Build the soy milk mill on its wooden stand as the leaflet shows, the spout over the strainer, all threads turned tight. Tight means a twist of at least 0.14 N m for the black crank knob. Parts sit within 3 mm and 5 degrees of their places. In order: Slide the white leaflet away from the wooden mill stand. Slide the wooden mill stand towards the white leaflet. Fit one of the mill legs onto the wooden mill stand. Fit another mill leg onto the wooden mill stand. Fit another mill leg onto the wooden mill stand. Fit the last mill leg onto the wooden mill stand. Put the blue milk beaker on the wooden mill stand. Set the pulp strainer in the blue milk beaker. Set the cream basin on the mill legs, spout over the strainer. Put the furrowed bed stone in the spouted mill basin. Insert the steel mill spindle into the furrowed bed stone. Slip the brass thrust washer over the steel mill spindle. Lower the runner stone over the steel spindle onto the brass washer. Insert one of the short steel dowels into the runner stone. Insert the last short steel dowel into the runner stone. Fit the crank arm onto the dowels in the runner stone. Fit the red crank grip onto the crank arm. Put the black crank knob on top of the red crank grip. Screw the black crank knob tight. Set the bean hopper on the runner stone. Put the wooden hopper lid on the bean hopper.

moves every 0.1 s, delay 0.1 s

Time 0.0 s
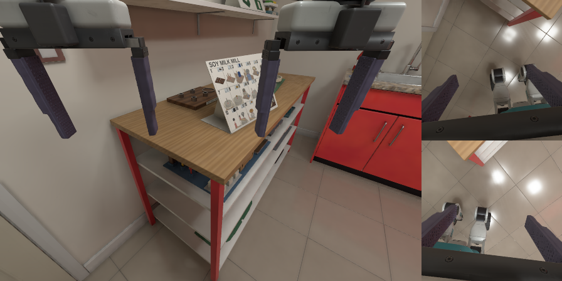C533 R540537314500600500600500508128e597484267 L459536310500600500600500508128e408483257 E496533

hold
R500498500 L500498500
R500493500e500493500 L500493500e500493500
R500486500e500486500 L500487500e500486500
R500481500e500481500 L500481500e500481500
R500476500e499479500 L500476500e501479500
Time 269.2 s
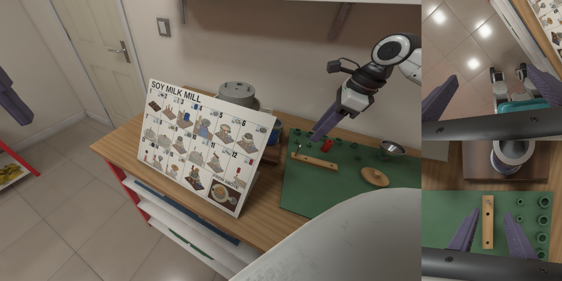C543 R590594352483598509546500589046e630544278 L426532285500600500586500550128e404479215 E470543

R518523489499492498500
R508514495
R502504499
hold
R500500500500500500500
R500500500
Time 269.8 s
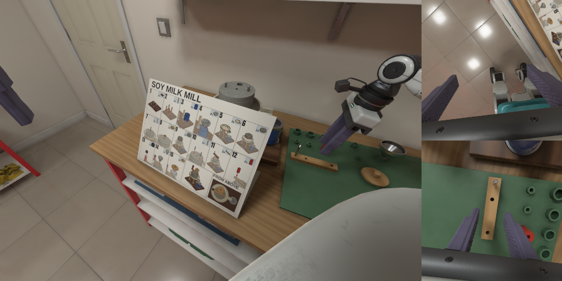C543 R595600349484598507539500592046e631544274 L426532285500600500586500550128e404479215 E470543

R500502500
R500513500
R500525500e500502499
R500532500e500504498
R500532500500499500500
R500528500
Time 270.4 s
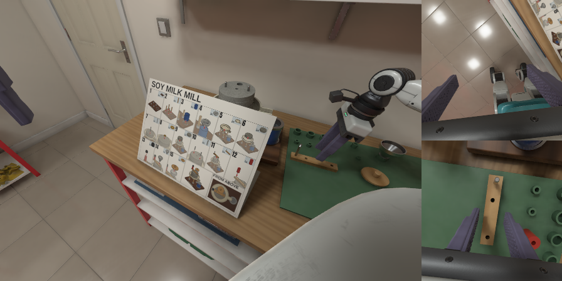C543 R595611349484598507539500592046e631545274 L426532285500600500586500550128e404479215 E470543

R500521499
R500511499
R500504500
hold
R500500500500500500460
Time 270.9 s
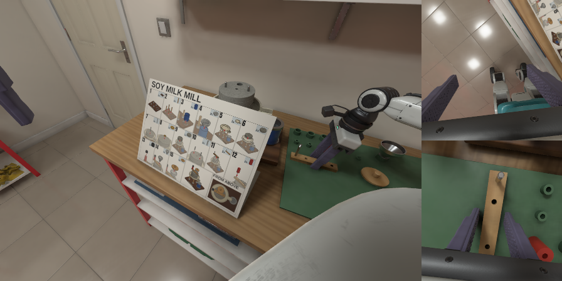C543 R595619349484599507539500592046e631545274 L426532285500600500586500550128e404479215 E470543

R500499500500500500460
R500499500500500500460
hold
hold
R500500500500500500470
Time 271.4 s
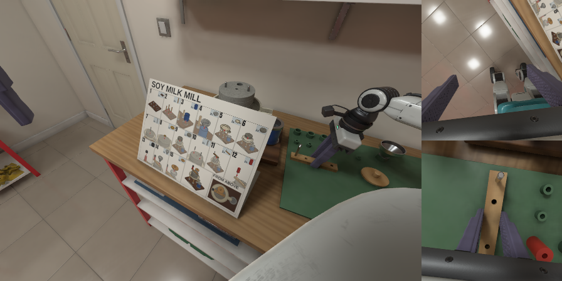C543 R595619349484599506539500592030e631545274 L426532285500600500586500550128e404479215 E470543

hold
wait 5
R499486500
R498471500
R494459498500500500500e500501500
R488452497e499502504
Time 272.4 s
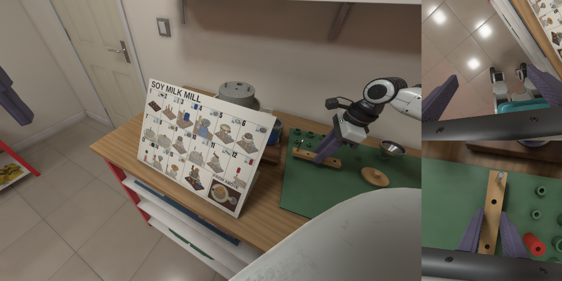C543 R594608348484598507539500592029e631544273 L426532285500600500586500550128e404479215 E470543

R480450497e497499512
R474453496e496497516
R468457496
R463460497
R459464499
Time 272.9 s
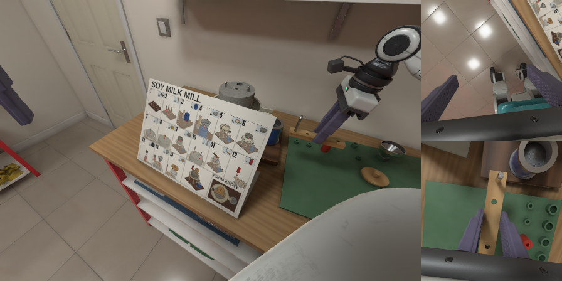C543 R579583346484599507539499592029e628542283 L426532285500600500586500550128e404479215 E470543

R457468502
R455471505
R454473509500499501500
R453476514
R454479519
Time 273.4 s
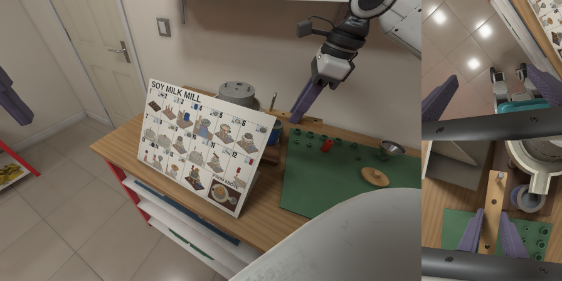C543 R555567350484599507538500592029e617532302 L426532285500600500586500550128e404479215 E470543

R456481525
R459482530e463477532
R462483535501499500500
R466482539
R470485543
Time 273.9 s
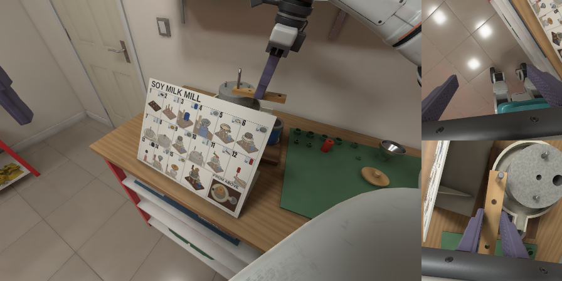C543 R534558365484599506537501593029e601523317 L426532285500600500586500550128e404479215 E470543

R474487546
R478494548
R482501546
R489511535e469497508
R495518521e487502504
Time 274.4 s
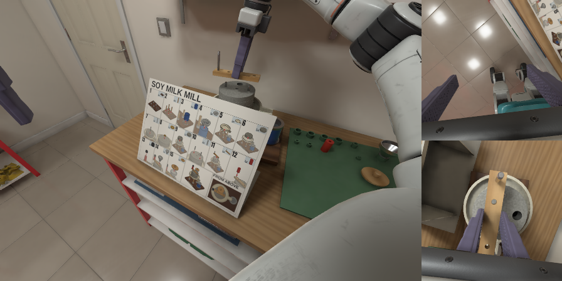C543 R521556389484599505537501593029e572516328 L426532285500600500586500550128e404479214 E470543

R500513510
hold
hold
hold
hold
R501502501
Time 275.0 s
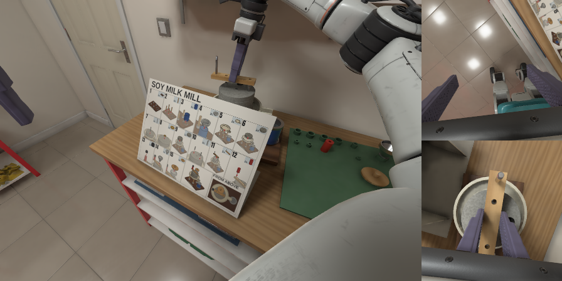C543 R520559392484598507537499593029e571517329 L426532285500600500586500550128e404479215 E470543

R501505501
R501506501
R500505501
R500505501
R500505500
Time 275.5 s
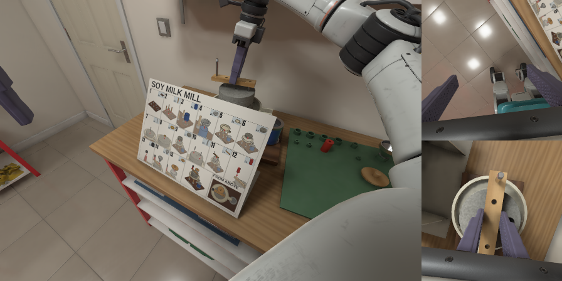C543 R521562392484598507537500593029e572518329 L426532285500600500586500550128e404479215 E470543

R500506500
R500506500
R500505500
R500505500
R500505500
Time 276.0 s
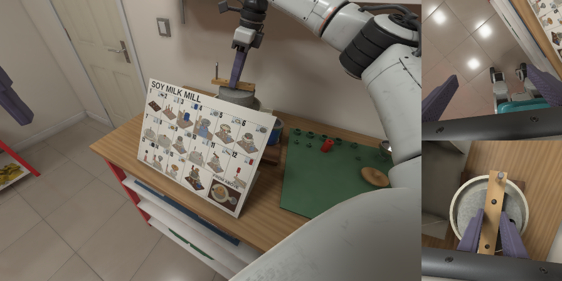C543 R521565392484599507537499593029e573520329 L426532285500600500586500550128e404479215 E470543

R500505500
R500505499
hold
hold
hold
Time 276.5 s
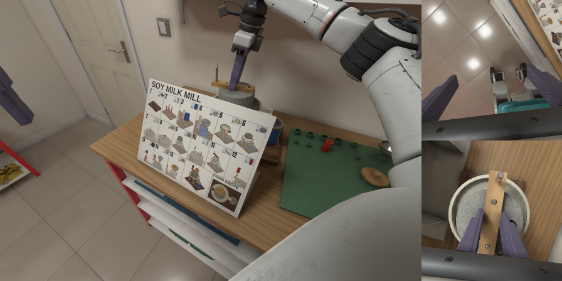C543 R521566392484598507537499593029e574521329 L426532285500600500586500550128e404479215 E470543

R500500500
hold
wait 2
R500500500500500500515
hold
hold
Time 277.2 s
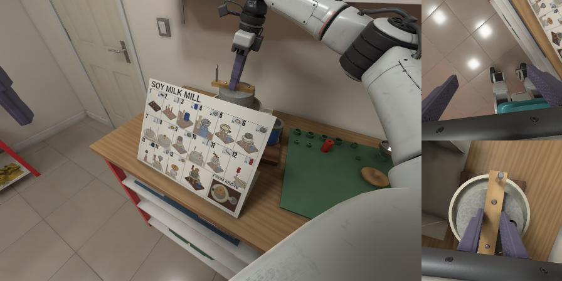C543 R521566392484599507537500593029e573521329 L426532285500600500586500550128e404479215 E470543

hold
hold
hold
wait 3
Re500493499
Re501489497
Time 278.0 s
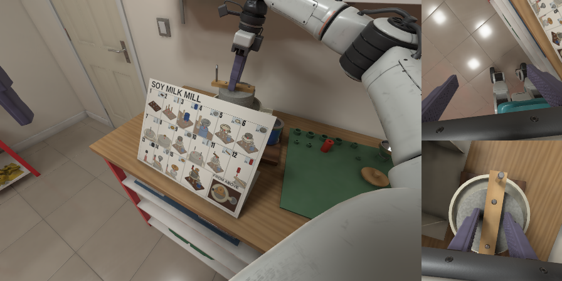C543 R521567392484599507537500593044e573520329 L426532285500600500586500550128e404479215 E470543

Re501488497
Re500488497
Re500487496
Re499488496
hold
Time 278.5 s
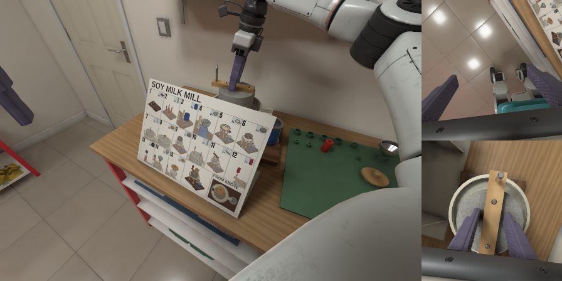C543 R521566392484599507537500593044e574514327 L426532285500600500586500550128e404479215 E470543

hold
hold
R501489499500501500500e498492498
R504478496500503500500
R511476485500509500500
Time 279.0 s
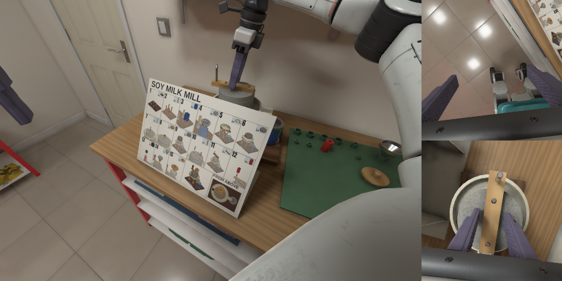C543 R521561392484598507539499592044e573510326 L426532285500600500586500550128e404479215 E470543

R521484473499515500500
R529496466500520500500
R534507463500523500500e552508478
R536513464499524501500e550514476
R538516466499524501500e545521476
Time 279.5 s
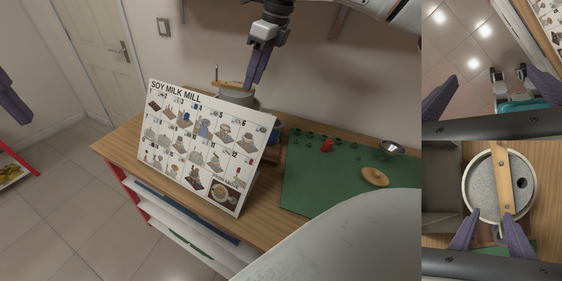C543 R535560376487598513567499575044e593510318 L426532285500600500586500550128e404479215 E470543

R541518469499523500500e541528476
R544518473499523500500e537531475
R546517478500524501500
R548518481500524500500
R550518486500523500500
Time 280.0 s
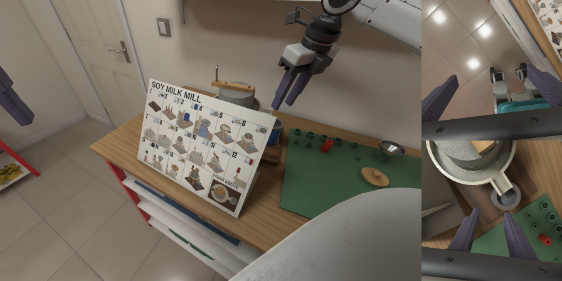C543 R558569362492598519592500538044e615526304 L426532285500600500586500550128e404479215 E470543

R552518491501523500500
R553519495501524500500
R553519500502524500500
R552520505503523499500
R551522507503523498500
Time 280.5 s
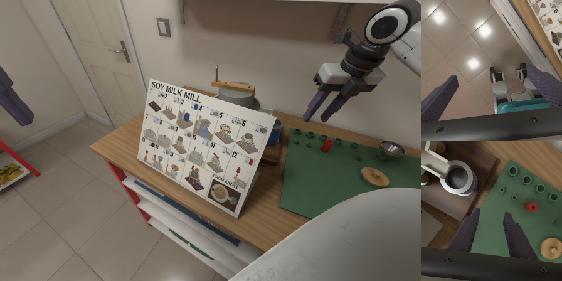C543 R589580359501597524600501491044e626548287 L426532285500600500586500550128e404479215 E470543

R549525510504522498500
R546528512505521498500e503515484
R541533513504519498500e502513487
R533536512504516498500e501510490
R522534508503511497500e501508491
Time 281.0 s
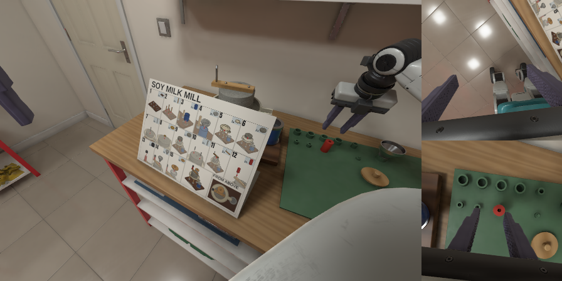C543 R611596366513595529590501455044e627555279 L426532285500600500586500550128e404479215 E470543

R511527504502506498500
R504515502
hold
hold
hold
R499508499
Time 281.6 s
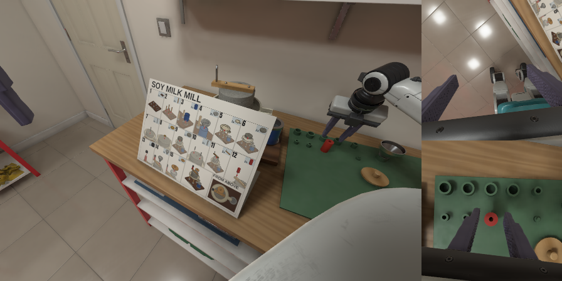C543 R615604367516594529587500451044e628556278 L426532285500600500586500550128e404479215 E470543

R499516498
R499519498
R499518499
R500517500
R500515500
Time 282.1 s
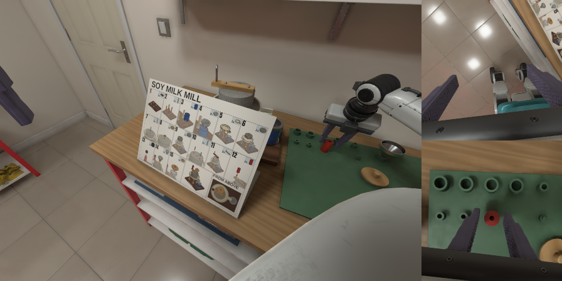C543 R614612366516594529587500451044e628557276 L426532285500600500586500550128e404479215 E470543

R500509500
R500503500e499504499
hold
R500500500500500500460
R500500500500500500460
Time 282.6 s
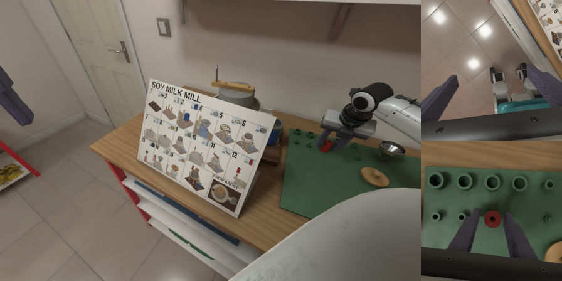C543 R614615366516594529587500451044e628558276 L426532285500600500586500550128e404479215 E470543

R500500500500500500460
R500500500500500500465
hold
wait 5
R499486500
R498471501500499500500
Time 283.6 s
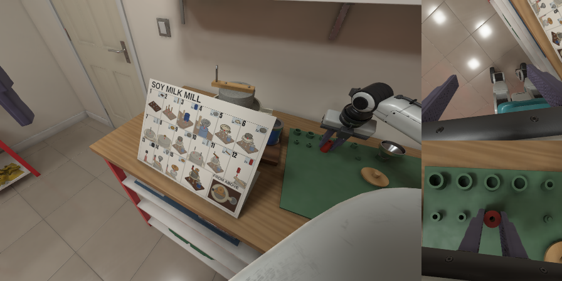C543 R614615366517594529587500451027e628558276 L426532285500600500586500550128e404479215 E470543

R492459503500498500500e499493510
R485453505500496500500e498490516
R477453507500495500500e497484521
R471456509500494500500e495479525
R465460512500493500500e493475527
